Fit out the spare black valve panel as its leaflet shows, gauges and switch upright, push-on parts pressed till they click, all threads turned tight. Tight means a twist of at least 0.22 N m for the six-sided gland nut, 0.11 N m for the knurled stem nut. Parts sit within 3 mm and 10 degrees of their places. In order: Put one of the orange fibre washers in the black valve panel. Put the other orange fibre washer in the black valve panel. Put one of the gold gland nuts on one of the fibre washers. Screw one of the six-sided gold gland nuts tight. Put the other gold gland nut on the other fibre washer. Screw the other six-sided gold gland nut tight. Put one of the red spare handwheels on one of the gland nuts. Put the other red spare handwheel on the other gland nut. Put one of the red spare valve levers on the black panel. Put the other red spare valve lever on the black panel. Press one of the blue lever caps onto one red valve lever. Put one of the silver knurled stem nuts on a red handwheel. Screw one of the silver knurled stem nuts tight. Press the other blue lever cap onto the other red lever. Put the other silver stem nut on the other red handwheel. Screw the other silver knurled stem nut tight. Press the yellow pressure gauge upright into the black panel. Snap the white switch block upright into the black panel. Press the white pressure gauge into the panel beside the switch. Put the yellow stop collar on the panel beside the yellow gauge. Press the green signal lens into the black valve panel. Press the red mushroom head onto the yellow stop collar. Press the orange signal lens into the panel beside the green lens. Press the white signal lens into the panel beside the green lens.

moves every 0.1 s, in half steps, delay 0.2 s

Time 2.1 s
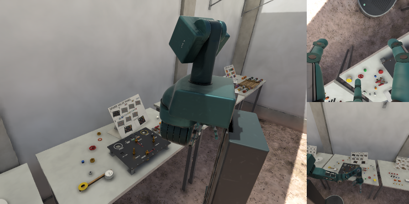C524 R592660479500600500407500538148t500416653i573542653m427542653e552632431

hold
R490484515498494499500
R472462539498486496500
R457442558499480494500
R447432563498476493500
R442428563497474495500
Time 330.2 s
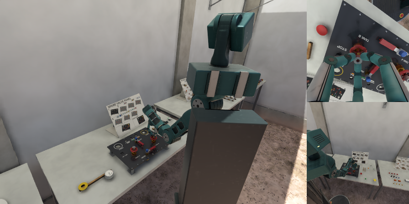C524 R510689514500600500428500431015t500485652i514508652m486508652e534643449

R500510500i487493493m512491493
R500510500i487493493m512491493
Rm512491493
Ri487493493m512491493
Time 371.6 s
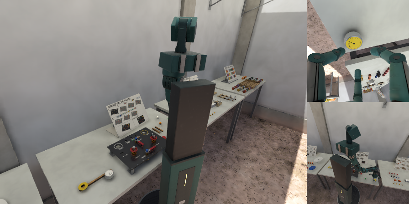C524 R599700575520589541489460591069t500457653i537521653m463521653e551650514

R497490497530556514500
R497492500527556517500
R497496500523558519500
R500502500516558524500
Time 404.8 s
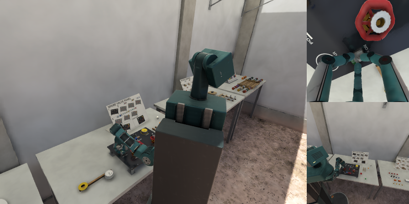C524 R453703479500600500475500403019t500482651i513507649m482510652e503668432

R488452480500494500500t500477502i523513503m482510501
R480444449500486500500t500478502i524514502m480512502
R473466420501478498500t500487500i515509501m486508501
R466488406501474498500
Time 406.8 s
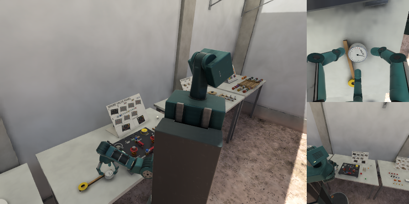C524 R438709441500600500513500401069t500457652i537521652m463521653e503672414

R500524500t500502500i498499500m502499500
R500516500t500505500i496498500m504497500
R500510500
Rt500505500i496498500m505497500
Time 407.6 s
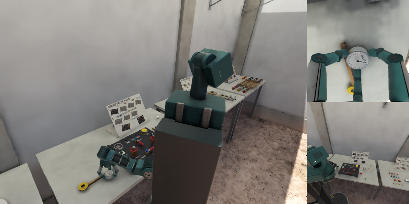C524 R438715441500600500513500401054t500465652i531518652m470517653e504673413

Rt500503499i495497499m506497498
Rt500515495i482489493m520489492
R500502500t500526490i470483484m532482483
R500498500t500529487i465480479m536479478
R500474500i466480480m535480479
R501444506
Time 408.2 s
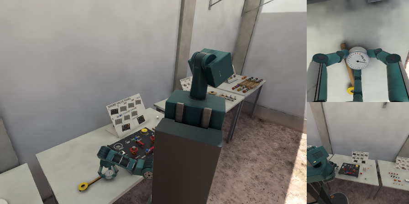C524 R438716441500600500513500401048t500467652i528516652m472516652e504673413

R501424527500506500500
R503418552500514500500
R506434578500520500500
R506456596498522499500
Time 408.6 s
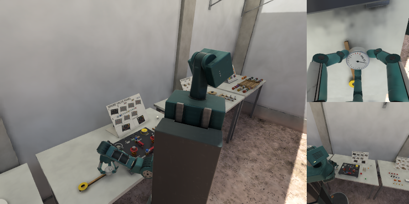C524 R439706443500600500512500401048t500468652i528516652m473516652e502671415

R507474607500524497500
R507484610501524498500
R508490609502522501500
R508492606502522501500
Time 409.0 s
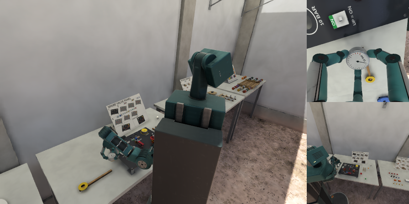C524 R440696462501600499496499400048t500468652i528516652m473516652e496665425

R508496606502522501500
R506502604502520501500
R506512583500514500500
R504520558502510501500
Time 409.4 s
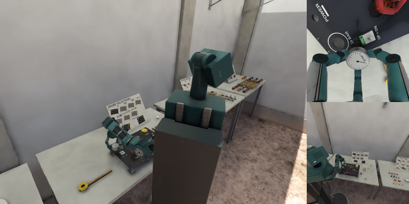C524 R441694488500600499478499403048t500468652i528516652m473516652e492653441

R501516527502506501500
R501506508
hold
hold
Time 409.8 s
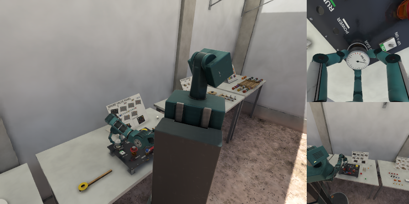C524 R442698499500600499471499404048t500468652i528516652m473516652e491649446

hold
R498504499
R498508499
R498510499500498500500
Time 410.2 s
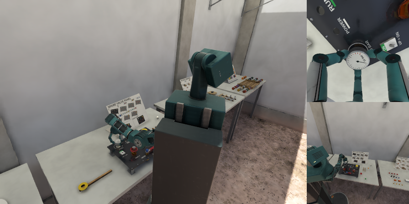C524 R442698499500600500471500404048t500468652i528516652m473516652e491649446

R498510499
R500512500
R500510500
R500510500
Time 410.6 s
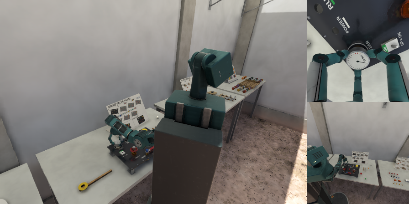C524 R442700498500600499472500404048t500468652i528516652m473516652e491650445

R500510500
R500512500m534479479
R500512500m534479479
R500510500m534479479
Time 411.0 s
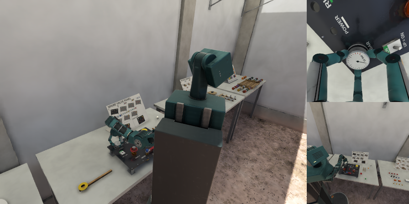C524 R442703498500600499472500404048t500468652i528516652m473516652e491650445

R500512500m534479480
R500516500m534479480
R500520500i467480481m534479480
R500526500i467480481m534479480
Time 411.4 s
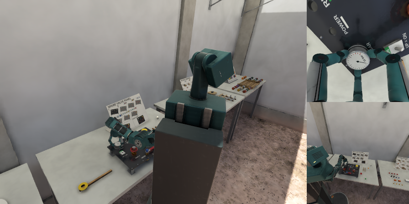C524 R442704498500600500472500404048t500468651i528516652m473516652e491650445

R500530500i467480481m534479480
R499502502498500499500
hold
hold
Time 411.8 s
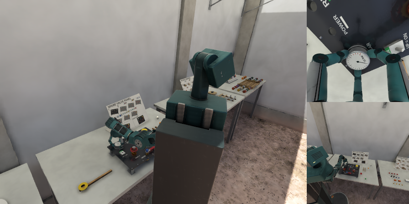C524 R442704498499600501472500404048t500468651i528516651m473516652e491650445

hold
hold
hold
R499496502
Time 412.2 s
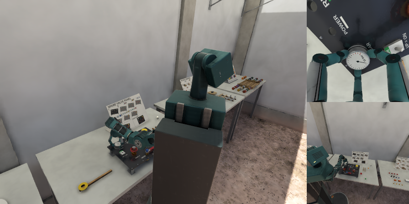C524 R442704498500600500472500404048t500468651i528516652m473516652e491650445

R499492502
R499492502
hold
hold
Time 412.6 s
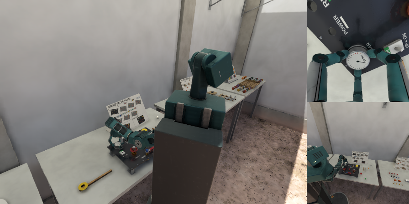C524 R442704498500600500472500404048t500468651i528516652m473516652e492650445

R501498498
hold
hold
hold
hold
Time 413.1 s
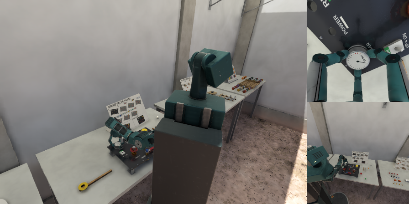C524 R442704498500600500472500404048t500468651i528516652m473516652e492651445

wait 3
Rt500520492i475486488m526485487
Rt500506499i492495498m508495498
Rt500499500i501500500m499500500
R500500500t500499500
Rt500499500i501501500m499501500
Rt500499500i501501500m499501500
Rt500494500i505503500m494504500
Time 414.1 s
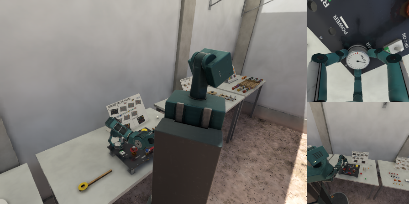C524 R442704498500600500472500404053t500465652i530518652m470517652e492650445

Rt500493500i506503500m493504500
Rt500495500i504502500m495503500
Rt500499500m498501500
R501492498i499500500m501499500
R498468493500498500500t500504500i495497499m506497499
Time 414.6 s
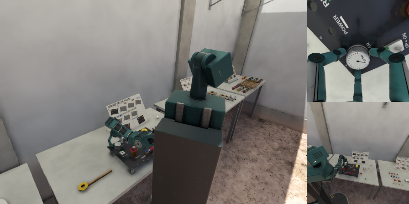C524 R442704498500600500472500404066t500458652i535520652m464521653e492650445

R490448481500492500500t500501500i499500500m501500500
R473458448500480500500
R460482417500468500500
R454500399500462497500
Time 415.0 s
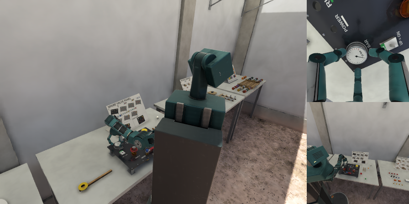C524 R441698497500600500474500403060t500461652i533519652m467519652e491650444

R453506401500462500500
R454512402500462500500
R456514403500464500500
R455512405500464500500
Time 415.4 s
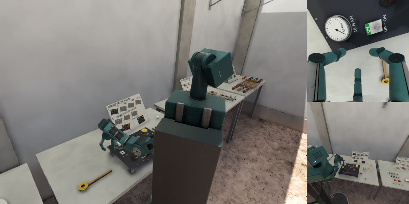C524 R430696475500600501503501400063t500460652i534520652m465520652e489656431

R455512405499462502500
R454514402497462500500
R454514402498462499500
R453512403500462500500
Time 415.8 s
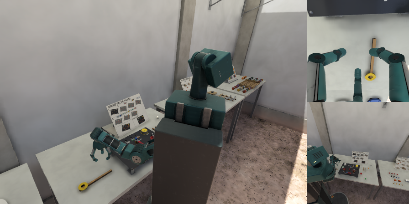C524 R421699454500600500530500405063t500460652i534520652m465520652e488658420

R453514403499462502500
R453520403499464502500
R456524409499468502500
R468530429499474502500
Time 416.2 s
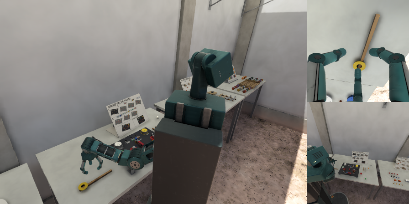C524 R411702433501600500556500417063t500460652i534520652m465520652e484656411

R480532455499484502500
R490520478499492502500
hold
hold
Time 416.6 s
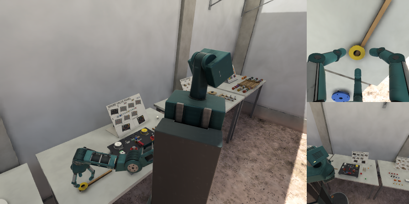C524 R405709420501600500569500427063t500460652i534520652m465520652e482654406

hold
R500510500
R500522500
R500528500
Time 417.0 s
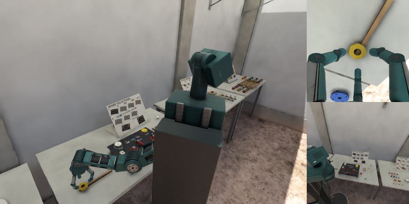C524 R405709420500600500569500427063t500460652i534520652m465520652e483654407

R499530502502500501500
R499528502
R502524501t500502500i498499500m502499500
R501516498t500504500i496498500m504498500
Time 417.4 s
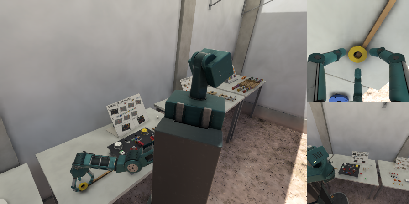C524 R404715420500600500569500427063t500460652i534520652m465520652e482654406

R500510500m504498500
R500504500t500504500i496498500m504498500
R500502500t500504500i496498500m504498500
R500502500t500504500i496498500m504498500
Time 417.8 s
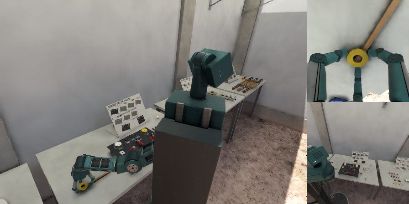C524 R404718420500600500569500427056t500464652i531518652m469518652e482654406

R500502500t500504500i496498500m504498500
Rt500500501i499500500m501499500
Rt500503499i495497498m506497498
Rt500507498i491495497m510494497
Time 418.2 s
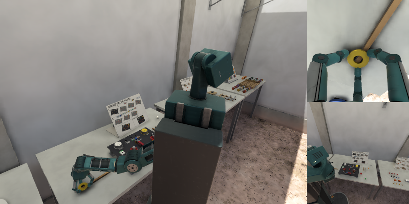C524 R404718420500600500569500427049t500467652i528516653m471517653e482654406

Rt500509497i489494496m511493496
R500496500
R502470501t500507498
R503438503
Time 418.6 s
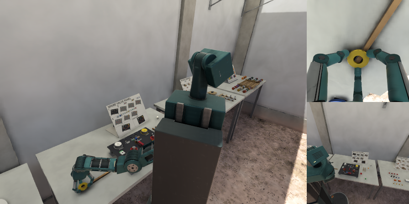C524 R404719420500600500569500427047t500468652i527516652m472516652e482654406

R506412508
R513398513500502500500
R525396526498504499500
R539408543500506497500
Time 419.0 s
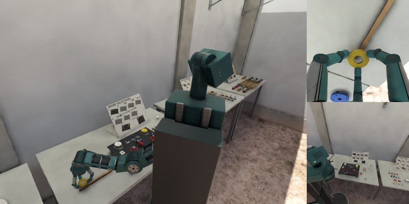C524 R405704421499600500569501427047t500468652i527516652m473516652e483655407

R554432561500510497500
R566456574500512497500
R573480582500514497500
R576496584501514498500
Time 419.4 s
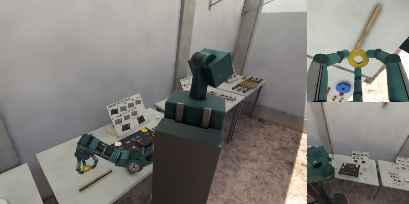C524 R414687431499600500564501424047t500468652i527516652m473516652e486658413

R577502585500516500500
R576502587498516499500
R574502586500518497500
R576502584501518498500
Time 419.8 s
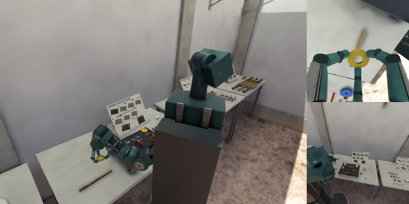C524 R430686449499600500556501417047t500468652i527516652m473516652e495665422

R576502584501518498500
R576502584501520498500
R574502583501520498500
R574502583500520500500
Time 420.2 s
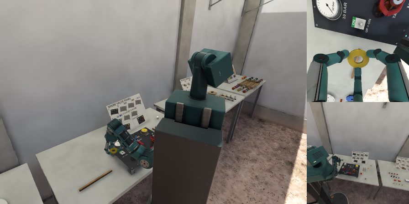C524 R446686467500600500544500410047t500468652i527516652m473516652e503669430

R576502584500520500500
R576502584501520498500
R576502584501522498500
R576502584500522500500
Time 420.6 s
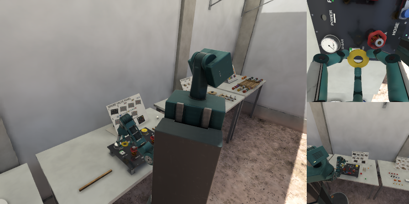C524 R460686483499600500532500405047t500468652i527516652m473516652e508670436

R576502584500520500500
R576502584501518498500
R574500583501518498500
R574500583500520500500
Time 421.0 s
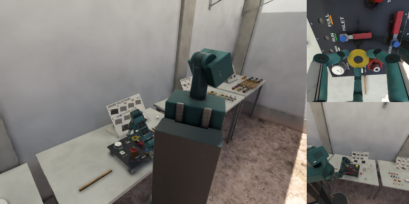C524 R478687503500600500515500401047t500468652i527516652m473516652e516669447

R576502584500518500500
R574508583501516498500
R571520580503516500500
R566532574503514500500
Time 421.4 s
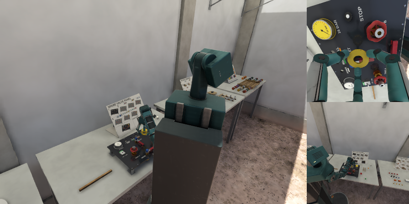C524 R494688521500600499502499400047t500468652i527516652m473516652e523665457

R547542553503510500500
R525546529
R509532511
R502512501500500500500
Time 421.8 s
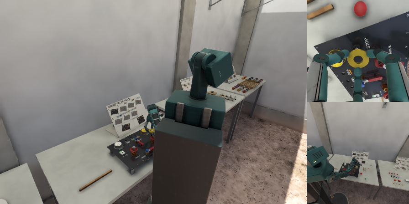C524 R506695535500600500493500400047t500468652i527516652m473516652e528663461

hold
hold
R500500500
R498504499
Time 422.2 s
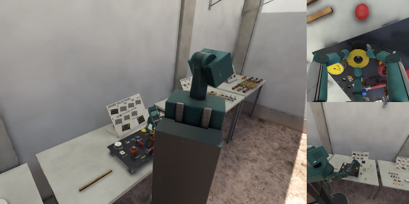C524 R507698535500600500493500400047t500468652i527516652m473516652e528664461

R498508499
R498512499
R498512499
R500512500
R500512500
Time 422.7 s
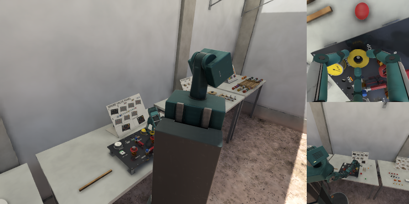C524 R507700535500600500493500400047t500468652i527516652m473516652e528664460

R501512498
R501510498
R500510500
R500512500
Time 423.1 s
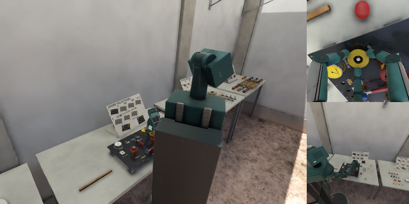C524 R507702535500600500493500400047t500468652i527516652m473516652e529665459

R500512500
R500510500
R500504500
hold
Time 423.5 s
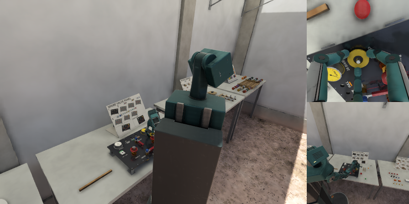C524 R507704535500600500493500400047t500468652i527516652m473516652e529665459

hold
Rt500505498i493496498m507497498
Rt500501500i498499500m502499500
Rt500499500i501500500m499500500
Rt500499500i501501500m499501500
